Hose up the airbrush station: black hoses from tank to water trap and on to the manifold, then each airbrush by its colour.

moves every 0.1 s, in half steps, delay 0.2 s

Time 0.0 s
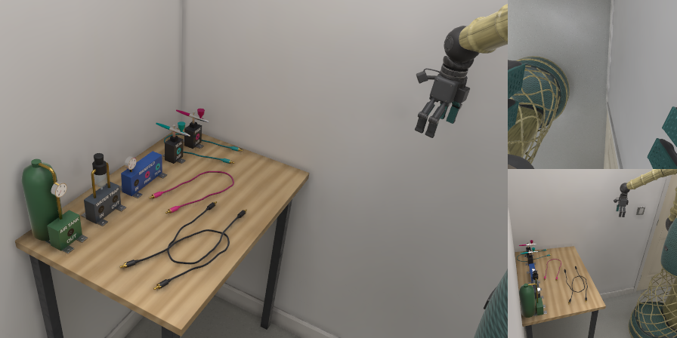C534 R638655545500600500570500572112e661534445

hold
B502500504
B506500513
B512500526
R493502501 B518501539
B523501551
R494500500 B527501559
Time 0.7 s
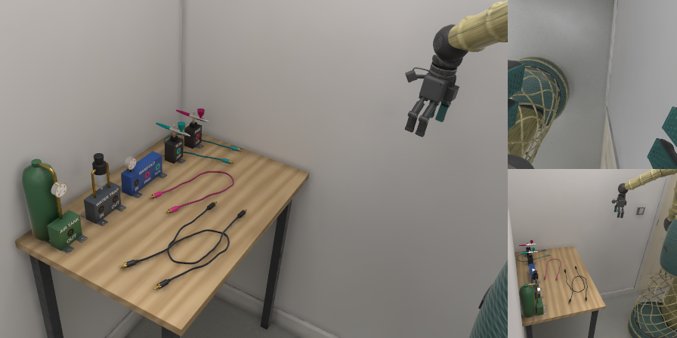C534 R627655545500600500566500575112e657534447

B531502566
B533502573
R496500498 B535502575
R497500497 B536503576
B535503575
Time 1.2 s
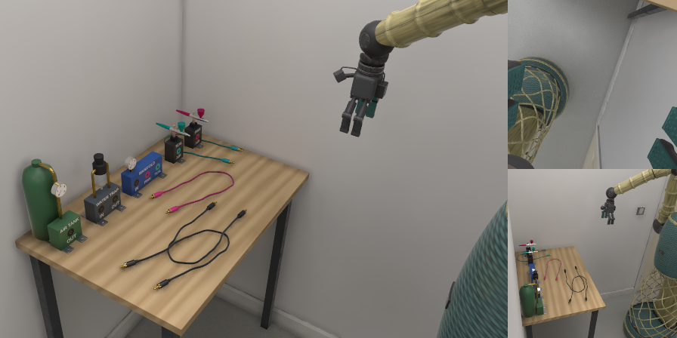C534 R578655538500600500546500589112e632534450

B532502569
B529502562
B526502556
B521501545
R502500501 B516501532
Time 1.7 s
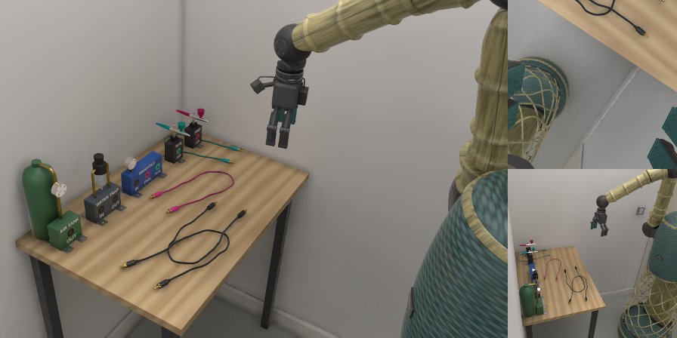C534 R529655517501600500521500598112e604534446

B510501520
R507498503 B504501509
hold
hold
hold
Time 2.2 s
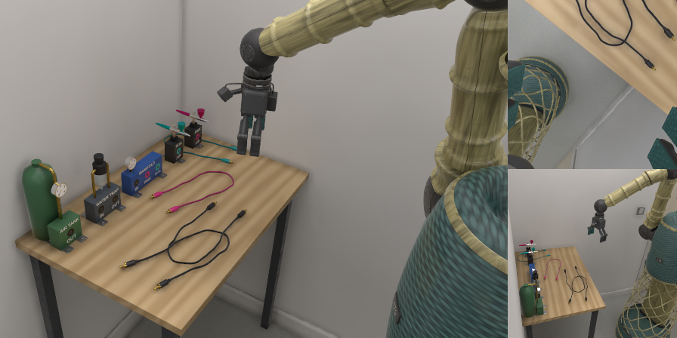C534 R514655508501600500512500599112e592534443

R498500499
hold
hold
R482518501499504502500 B500500500
R462540504501508503500
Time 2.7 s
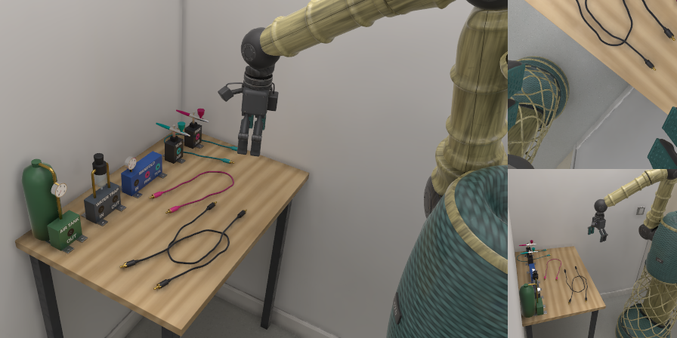C534 R514655508500600500512500599112e593534443

R437564506500514504500
R421580508501518507500
R416588510503518508500e399538523
R414590510502518510500e398544522
R412590509502520510500e401550524
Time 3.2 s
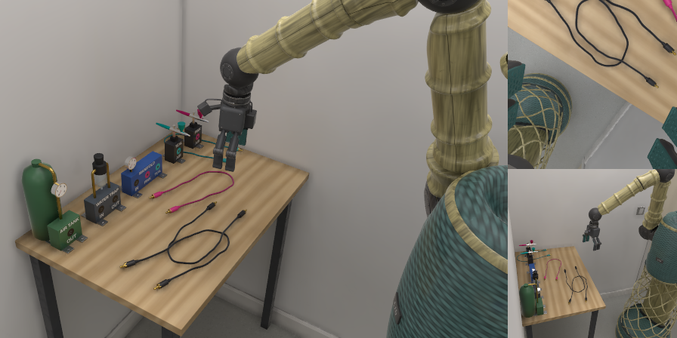C534 R500670510497600501523500597112e578538448

R412590509502520510500e406554524
R414588510502518510500
R416584510505518509500
R427574509505516509500
R439560505503514508500
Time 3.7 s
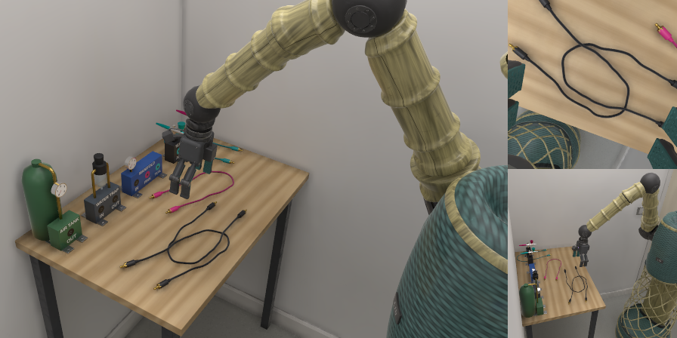C534 R477694513491599504540500592112e551552454

R459540505502510505500
R475526503
R487510499501502503500
R496502498
hold
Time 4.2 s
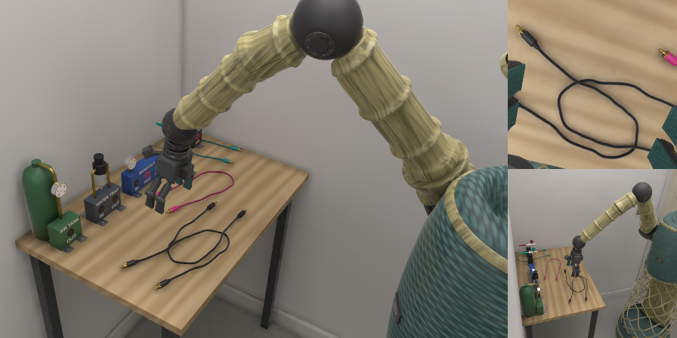C534 R464707514488599507548500588112e537564456

hold
R492510492500486500460
R483520484499472497460
R474534478498456495460e481518535
R466542473497444492460e473526543
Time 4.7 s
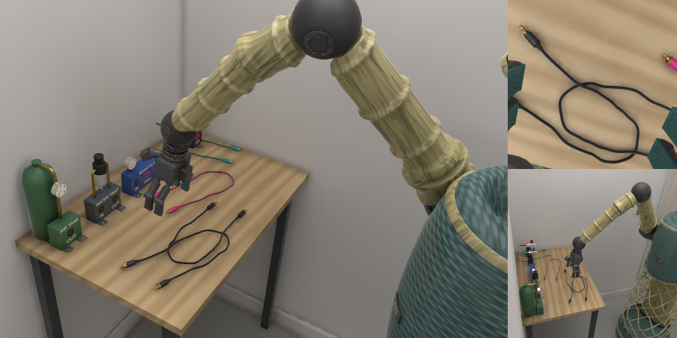C534 R463708513487599506542500591109e536564457

R461548469499438491474
R462546467499436491500
R464546468499436491500
R463544469501438492500
R470540474502448494500
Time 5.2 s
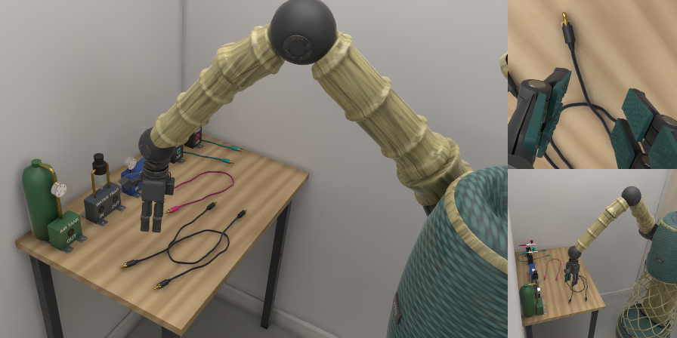C534 R454720505494600500489500599050e529571467

R475532477502458496500
R483520484502470496500
R491512490501480498500
R495504496
Re497502492
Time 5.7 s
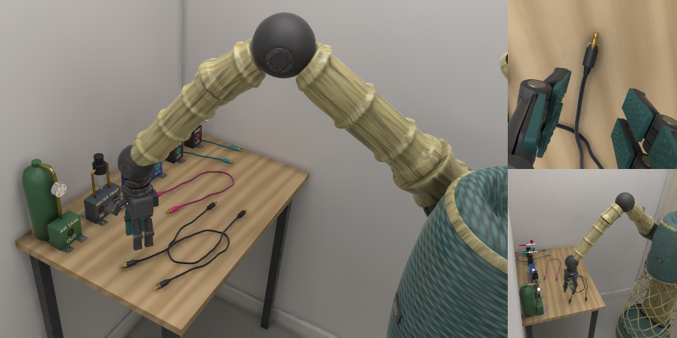C534 R447729499500600500450500587050e522580472

hold
R501500498
R501504498500500500480
R502526494
R505550489
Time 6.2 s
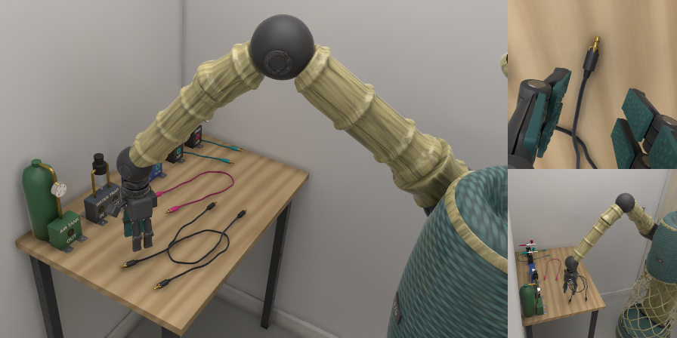C534 R446729499500600500448500586050e521581471

R505568487502502501500
R504570491
R502556494500500500500
R501534498
R500514500
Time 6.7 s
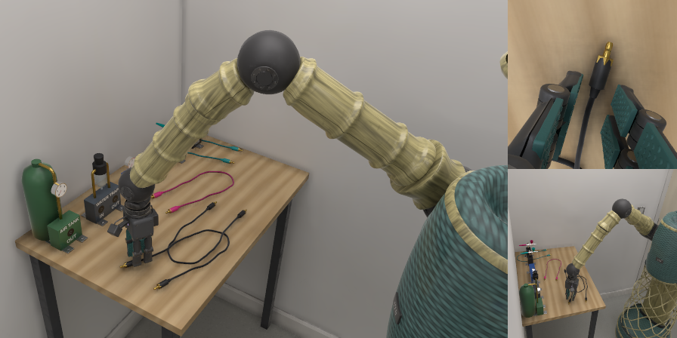C534 R448744496500600500449500586030e516589471

hold
hold
R500506500500500500490
R501506498500500500490
R501506498499500502490
